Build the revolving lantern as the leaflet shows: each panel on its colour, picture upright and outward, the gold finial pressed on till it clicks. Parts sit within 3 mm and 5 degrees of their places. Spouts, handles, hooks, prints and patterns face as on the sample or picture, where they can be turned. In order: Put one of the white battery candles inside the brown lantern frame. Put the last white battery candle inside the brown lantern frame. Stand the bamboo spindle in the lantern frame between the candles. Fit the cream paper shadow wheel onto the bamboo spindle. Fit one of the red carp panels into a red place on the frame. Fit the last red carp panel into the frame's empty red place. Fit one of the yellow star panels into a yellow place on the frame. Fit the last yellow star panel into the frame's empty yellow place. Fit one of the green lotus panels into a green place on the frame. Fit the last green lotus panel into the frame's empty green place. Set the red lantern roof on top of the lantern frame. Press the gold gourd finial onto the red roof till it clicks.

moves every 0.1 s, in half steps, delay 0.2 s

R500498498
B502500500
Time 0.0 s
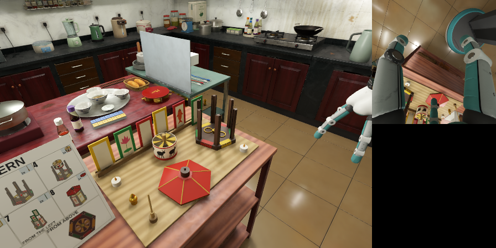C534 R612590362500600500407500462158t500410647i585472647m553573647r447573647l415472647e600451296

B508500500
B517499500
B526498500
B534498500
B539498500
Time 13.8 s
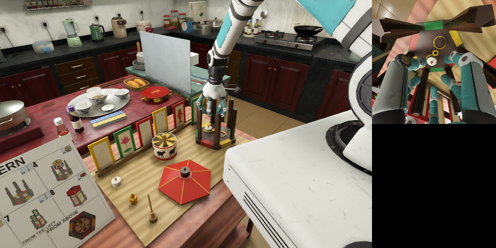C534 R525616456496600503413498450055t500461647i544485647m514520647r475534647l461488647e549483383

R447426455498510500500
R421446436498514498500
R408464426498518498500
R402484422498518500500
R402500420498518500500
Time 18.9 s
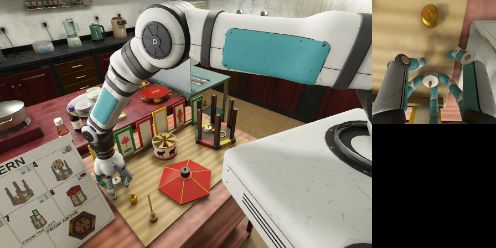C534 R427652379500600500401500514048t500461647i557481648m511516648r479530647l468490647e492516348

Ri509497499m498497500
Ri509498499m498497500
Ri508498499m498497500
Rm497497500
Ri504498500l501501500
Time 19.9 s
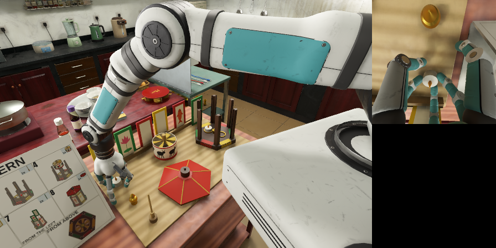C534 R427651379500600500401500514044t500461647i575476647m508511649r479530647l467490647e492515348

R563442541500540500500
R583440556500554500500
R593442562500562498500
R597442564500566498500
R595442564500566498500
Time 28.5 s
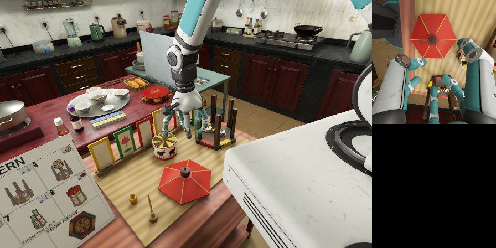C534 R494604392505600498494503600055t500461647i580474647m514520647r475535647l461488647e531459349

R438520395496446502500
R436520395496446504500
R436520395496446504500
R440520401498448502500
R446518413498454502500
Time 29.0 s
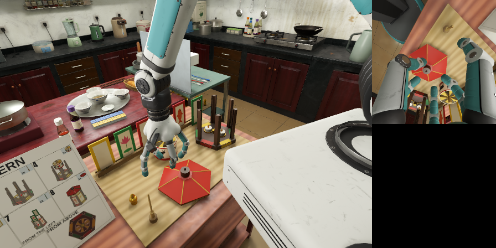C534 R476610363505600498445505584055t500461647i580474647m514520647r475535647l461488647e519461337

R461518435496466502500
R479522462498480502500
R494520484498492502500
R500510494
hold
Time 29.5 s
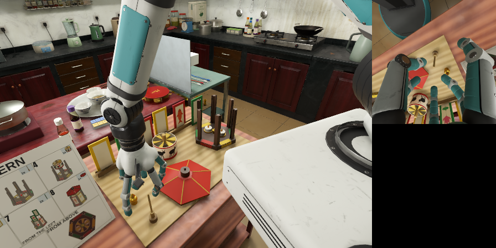C534 R465617345505600499421505562055t500461647i580474647m514520647r475535647l461488647e511466330

R504498500500500500500
hold
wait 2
R506512500t500502500m498498500r502498500l502500500
R508528502t500506500i496501500m498497500r504495500l505501500
R508548502t500509500i493502500r505492500l508503500
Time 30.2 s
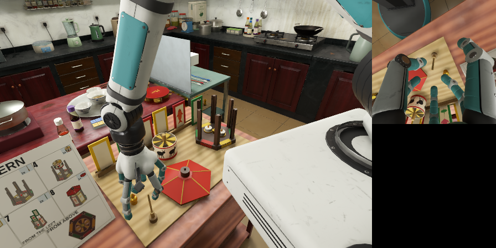C534 R465618345505600498421505561055t500461647i580474647m514520647r475535647l461488647e510467331

R504560500t500511500i490503500r506491500l511503500
R504568500t500511500i490503500r507490500l512504500
R502568500t500506500i490503500r507490500l512504500
R502562500t500506500i490503500r504495500l505502500
R504554498i490503499r504495499l505502499
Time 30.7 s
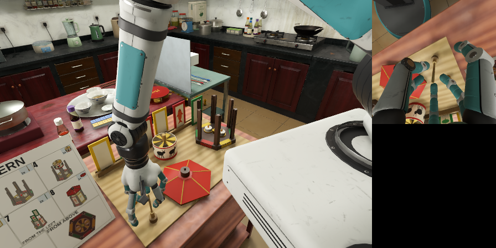C534 R466633346505600498421506561035t500475647i569477647m512517647r482524647l473491647e501479334

R504540498i490504499r503496499l503501499
R504528498i490504500l503501500
R502512500t500501500i490504500
R502502500i489504500
Ri488503500
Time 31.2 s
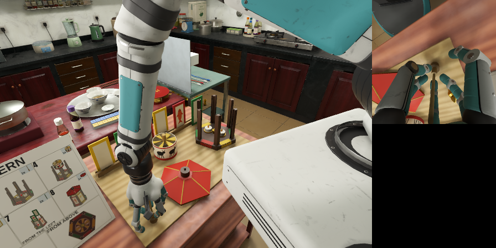C534 R466645346505600498421505561026t500479647i555482647m512517647r488517646l480493647e497487336

Ri489503500
Ri489503500
Rm499499499
Rt500504500m497496500r502497500l504501500
R502500498t500506500i495502500m497495500r503496500l505502500
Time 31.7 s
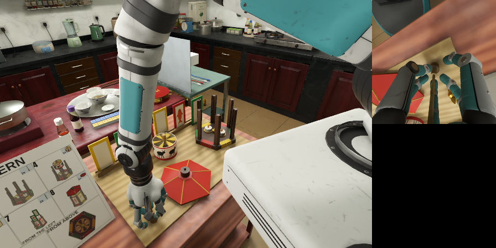C534 R466645346505600498421505561026t500480647i539487647m512517647r488517646l480494647e497487336

Ri495502500m497496500l505502500
R502500500t500506499m496495499r503496500l506502499
R502500500t500506499i495502500m496495499r503496500l506502499
Rt500505500i495501500r503496500l506502500
R502500498t500499500i495501500m500499500r500499500l501500500
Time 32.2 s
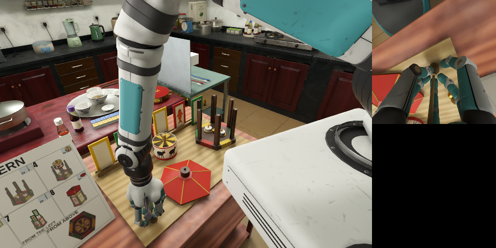C534 R466646346505600498421505561013t500487647i532490647m508512647r491512647l486496647e497487336

Rt500499499i495501500m500500499r500500499
Ri495502500l500500499
Ri495502500
Ri495502500
R502486500i495502500
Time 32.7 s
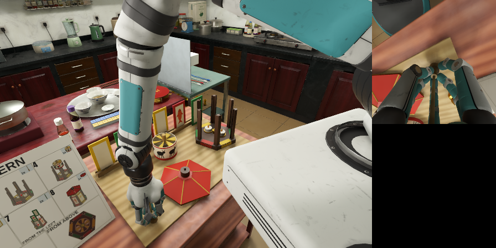C534 R466646346505600498421505561012t500486647i525491647m508511647r492512647l487496647e496488336

R504466500i495502500
R512450514500504500500i495502500
R523440538500508500500i495502500
R539442565500514500500i495502500
R554450591500520500500i494502500
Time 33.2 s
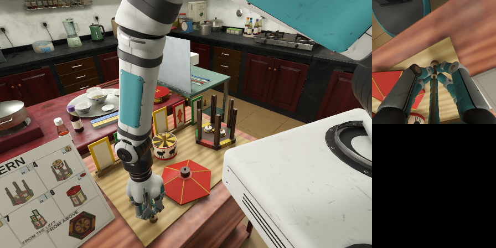C534 R467638348505600498422505563013t500486647i519494647m509511647r492512646l487496647e502480337

R562458605500522500500i494502499
R564458607502522500500i494502499
R564458605502524500500
R564458605502524500500t500506497i490503494m494492495r506492495l510503494
R564458607502524500500t500512493i482505488m489485489r511485489l519506488
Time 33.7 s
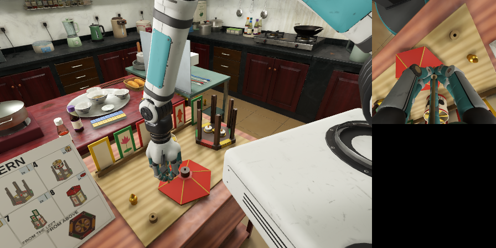C534 R482626374504600497435505576013t500486646i513496647m508512647r491512647l487496647e517470351

R564458607502522498500t500516490i477507483m486480484r514480484l525508483
R564458607500522498500m487482485
R564458607500524500500r513482485l523508484
R564458607502524500500
R564458605502524498500
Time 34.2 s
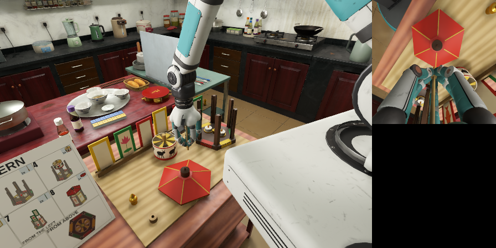C534 R499615403503600496454505589008t500488645i511497646m507509645r493510646l489496646e533467362

R564458605500522498500
R564458607500522500500
R564458607502524500500
R564458605502524500500
R560476597500522498500
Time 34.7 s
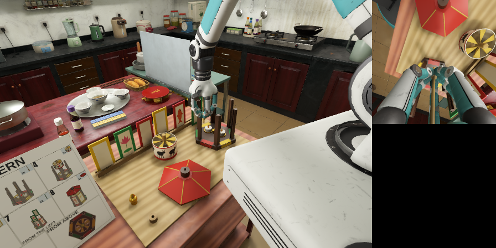C534 R516604432502600495474505597008t500488645i511497646m507509645r493510645l489496646e545468371

R554504589500518498500
R537538563502514500500
R519564530
R506578506502502500500
R502580498
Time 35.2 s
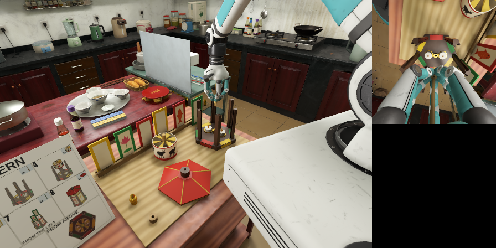C534 R529605454502600495491505599008t500488645i511497646m507509645r493510645l489496646e550480382

R500578498
R502578498
R502568498
R502552498
R502528498
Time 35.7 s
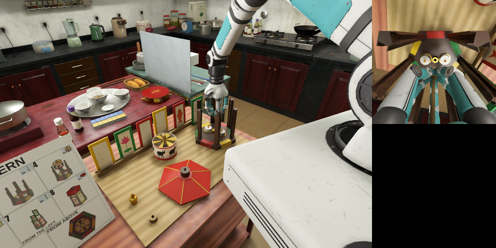C534 R529627455502600495492505600008t500488645i511497646m507509645r493510645l489496646e548494389

R502510498
hold
hold
R500498498
R500506498502500500500
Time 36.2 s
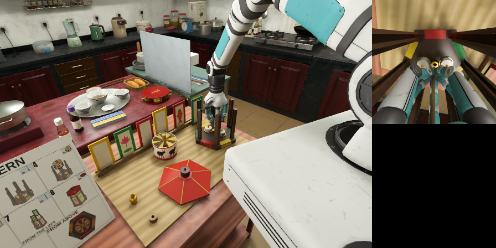C534 R529633455502600495491505600008t500488645i511497646m507509645r493510645l489496646e548497390

R500514496504500502500
R500518494504500502500
R500516496
R500514498502500500500
R502510500
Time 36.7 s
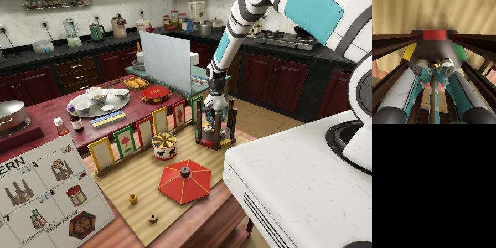C534 R529637454501600498491503600008t500488645i511497646m507509645r493510645l489496646e548498390

hold
hold
hold
R502508498t500521486i471510476m483476477r517475477l531510475
R502518498t500522484i469510474m482474475r518474475l533510472
R502522498i469510473m482474474r518473474
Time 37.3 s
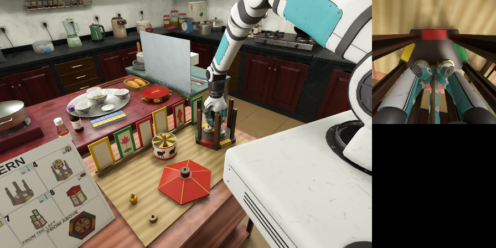C534 R529638454501600498491502600008t500488645i511497646m507509645r493510645l489496646e547499390

R500524496t500522484
R500524496
R502524496
R502524496
hold
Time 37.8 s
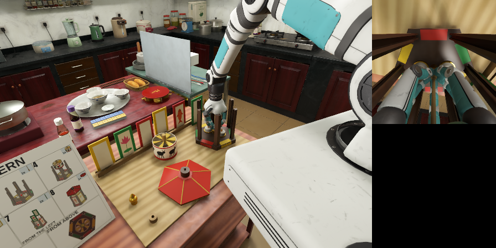C534 R529641455501600499492501600007t500489645i510497645m506509645r493510645l489496646e547502391

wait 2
R502516496
R502508496
R500502496
R500494496
R502494496
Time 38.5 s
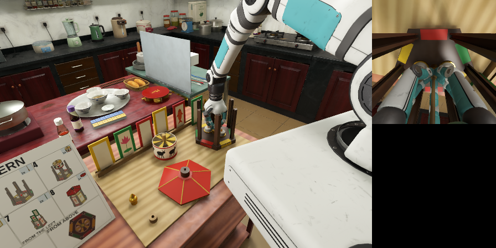C534 R529641455501600498491502600007t500489645i510497645m506509645r493510645l489496646e547502391

R502494496
hold
hold
Rt500517489i475508481m485480482r515479482l526509481
R502498498t500506497i491503495m494492495r506492495l510503495
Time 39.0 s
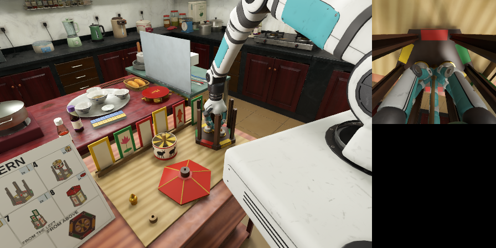C534 R529641454502600498491502600007t500489645i510497645m506509645r493510645l489496646e547501391

R502496498t500499500i500499500m500501500r499500500l500499500
hold
R500496498t500500499i500500499m500500499r500500499l500500499
Rt500500499i500500499m500500499r500500499l500500499
Rt500498499i502499499m501501499r499502499l498500499
Rt500496499i503499499m502502499r498503499l497499499
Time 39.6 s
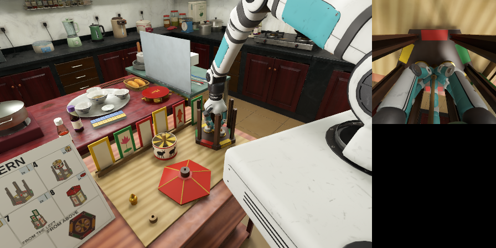C534 R529641454501600498491502600012t500486646i513496646m508511646r491512646l487495647e547501391

Rm502502499l497499499
Rt500499500i503499500m501502500r499501500
R502494500t500499501i503499501m502502501r499501501l497499500
R502478500t500499502i503499501m502502502l498500501
R502456498t500498502
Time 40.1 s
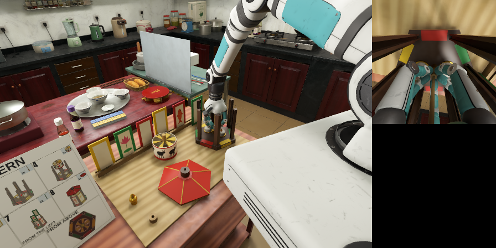C534 R528640454501600498491502600018t500483645i516495645m509513644r490514645l484494645e547501391

R502430498r500501501l499500501
R502410498t500499500m501501501
R502400500r500501501
R500400498
R488400492500496500500
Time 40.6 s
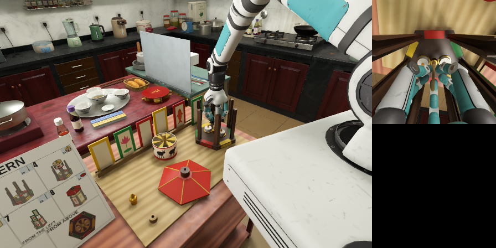C534 R529624454501600499491502600022t500481647i518494646m511515646r489516646l482494647e549487385

R470406485500492500500
R435426467500484500500
R405450454498476500500
R387472446498472500500
R385490444500470502500
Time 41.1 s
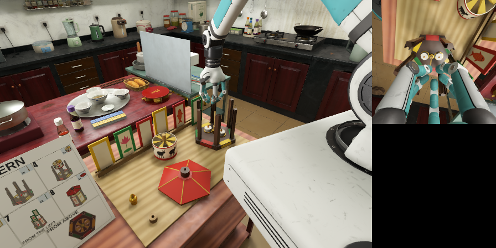C534 R518601449501600499483501598023t500481646i518494646m512515647r489516647l482494647e545473375

R389518446500470502500
R395544450500470502500
R403566454500470502500
R411576456500472502500
R421574460502476504500
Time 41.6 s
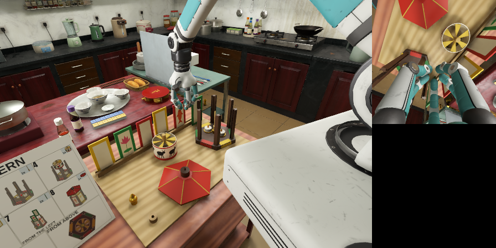C534 R488605436501600499456501590023t500481646i518494646m512515647r489516647l482494647e529479371

R433566465502480504500
R458552477500486502500
R480538490
R496518498500498502500
hold
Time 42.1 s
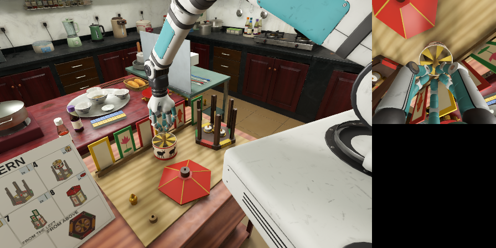C534 R470623427501600500440501580023t500481646i518494646m512515647r489516647l482494647e518491371

R504498498
hold
Rt500498500i502499500m501502500r499501500l498499500
R504508500t500496500i504499500m502503500r498503500l497499500
R504518500l497499500
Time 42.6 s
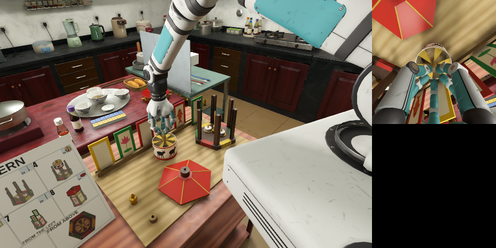C534 R469625427500600500440500580023t500481646i518494646m512515647r489516647l482494647e518492371

R504526500r498502500
R502526500
R502524498
R502518498
R504510498
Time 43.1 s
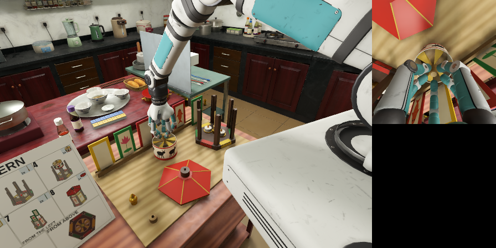C534 R470631427500600500440500580030t500477646i522493646m513518647r487519647l479493647e517496373

hold
hold
R502496500
Rt500501500i499500500m499498500r501498500l502501500
R502498500t500504500i496501500m497496500r503496500l505502500
R502500498r503496500
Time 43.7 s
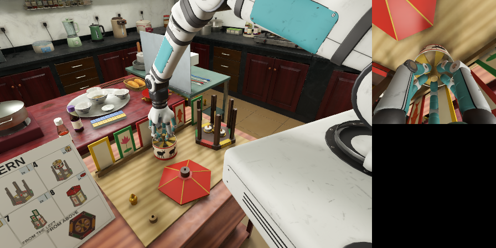C534 R470633427500600500440500580030t500477646i522493646m513518647r487519647l479493647e517497373

R502500498t500504501m497496500r503496500l505501500
R502500498t500504501i496501501m496496500r503495500l505501500
Rt500505500i496501500m497496500r503495500l505501500
Rt500506499i496501500m496495499r504495499l505502499
Rt500506499i494502499m499499499r504495499l501501499
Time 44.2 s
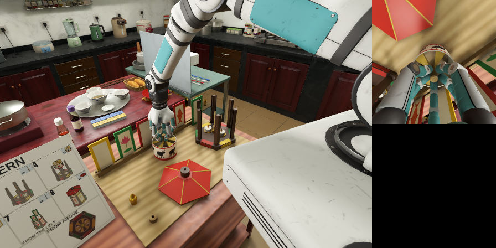C534 R470633427500600500440500580016t500483647i517495647m509513647r491513647l485495647e517498373

Rt500501499i495502500r501499499
R504496500t500504498i496501498m496494497r504495497l506502497
R504480500t500509495i490503493m491488493r508489492l514504493
R504458500t500511495i488504492m490487492r510487491l515505492
R516436506500498500500t500510494
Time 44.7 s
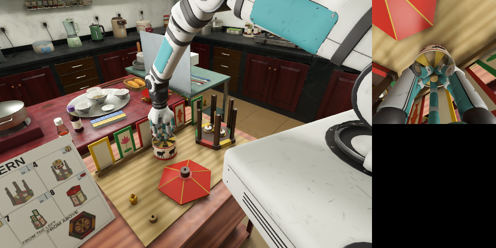C534 R470632427500600500440500580013t500485647i514495647m509512647r492511647l486496647e517497373

R532420511500496500500m491488492r509488492
R544404519500494500500l513504493
R554394523500490500500
R559388525500490500500t500510495i488505493m490488491r509487491l514504492
R559388525500492498500t500511494i486505491m489486490r510486490l516504491
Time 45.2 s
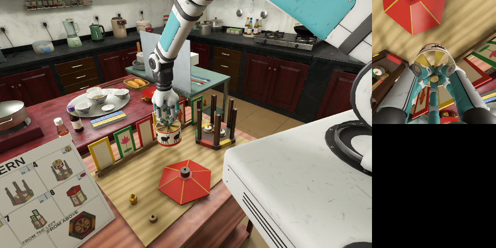C534 R478610431500600500436500577012t500486646i514495646m508511647r492511647l487496647e526480370

R559388525500492498500t500513493i484506490m488485488r511484488l518505489
R561390525500490500500i484506489m488484488
R567396529500490500500
R577410534500490498500
R593450542498490498500
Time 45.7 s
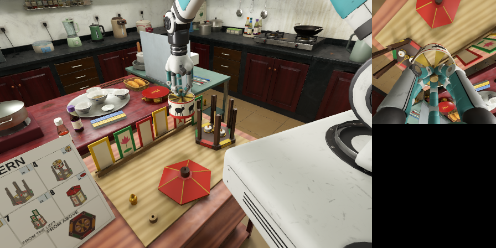C534 R494581439500600501430499571012t500486647i513495646m508511647r492510647l487496647e539464363

R607492548498490500500
R613526550500490500500
R607542546502490500500
R585556534
R559566525500496498500
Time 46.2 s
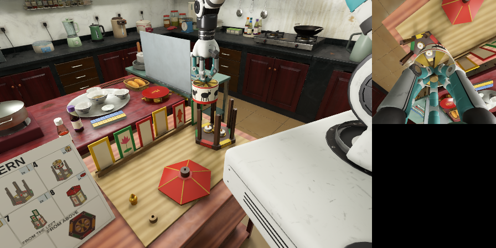C534 R521579451500600500423500564012t500486647i513495646m508511647r492510647l487496647e551464369

R530574511
R510576504
R500576498502500500500
R500572496
R502558496
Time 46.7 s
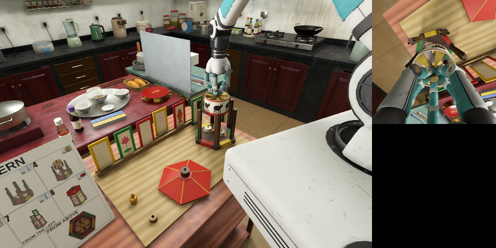C534 R529599455500600500422500562012t500486647i513495646m508511647r492510647l487496647e552474378

R502540498
R502520498
hold
hold
hold
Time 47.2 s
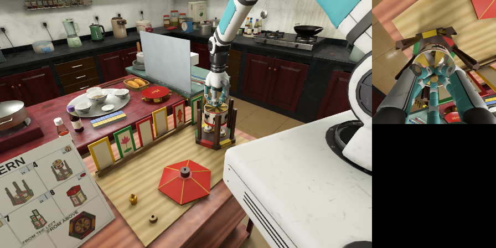C534 R529609455500600500422500562012t500486647i513495646m508511647r492510647l487496647e551479381

R500506500502500500500
R500516500
R500518500502500500500
R502520498502500500500i486506491r512484487l519504488
R504524496
R504526496i487505493m490485490
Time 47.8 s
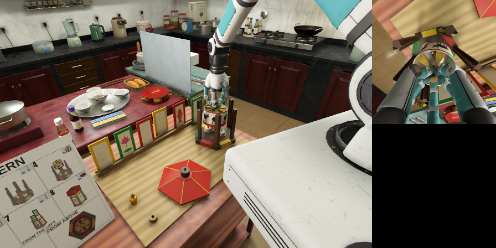C534 R529611455500600502422499562011t500486647i513496645m507511646r491510647l487496647e550480382

R504528496500500500500i486505493m490484489l520507488
R502530494
R502528494
hold
hold
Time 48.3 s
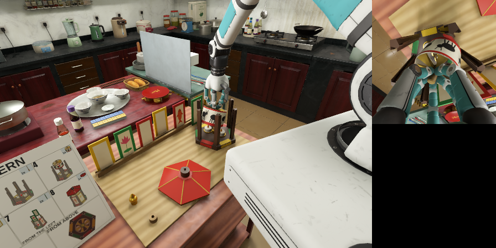C534 R529613456500600502422498562012t500486646i513496645m504512645r489510647l484495648e550481383

R502514492
R502504492
R500496494i484505490r515485487l521507486
R502488494
R502482494
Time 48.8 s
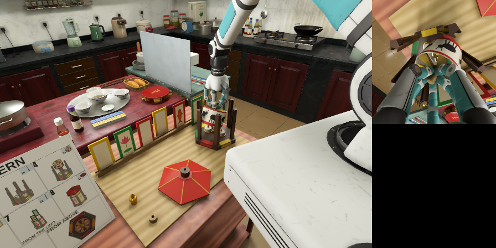C534 R529612455500600502422499562012t500486646i513496645m504512645r489510647l485495648e550480382

R502478496r513485488l519506488
hold
R502494500
hold
Rt500514492i485506490m490484488r512484488
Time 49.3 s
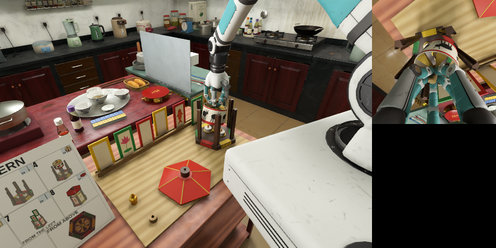C534 R529609455500600502422499562012t500486647i513495645m505512646r491510647l486496647e550478381

hold
hold
R502488498506500496500
R502476498512500492500
R500462496520500486500
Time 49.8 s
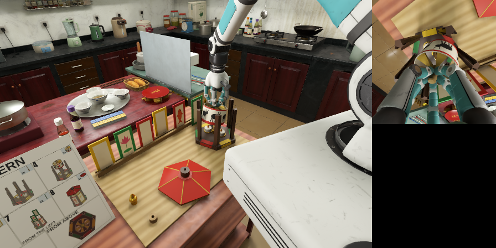C534 R529609455501600503422499562012t500486647i513496645m505512646r490510647l486495647e550477380

R500452494526500479500
R498432494526500479500i485507490m489484488r511484489l519505489
R494412494524500482500
R482394490
R464394481504500496500
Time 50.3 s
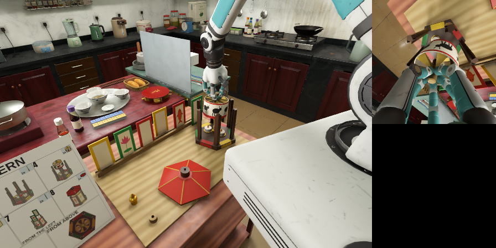C534 R529595455515596522422498562012t500486647i513496645m505512646r490510647l485495647e547465368

R433426465
R401468452
R385494444
R383506442
R389520444
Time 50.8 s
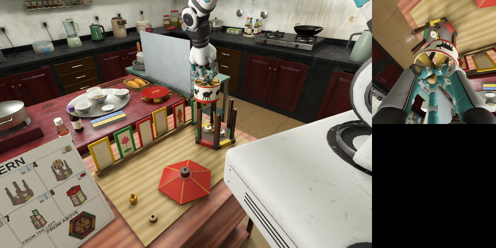C534 R511577446519595526421498562012t500486647i513496645m505512646r490510647l485495647e541459358

R397540448
R409568456
R423590462
R439606469
R453612475
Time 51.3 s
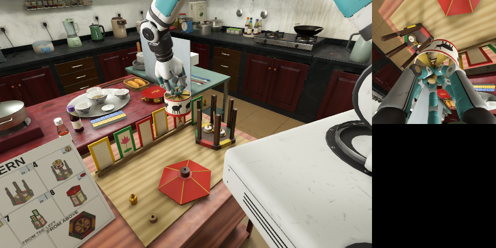C534 R482589433519595526422499562012t500486647i513496645m505512646r490510647l485495647e525469358

R464612481t501514492m488484488
R472606483
R482594486
R490578492t501514492i485506490l518506489
R498558496
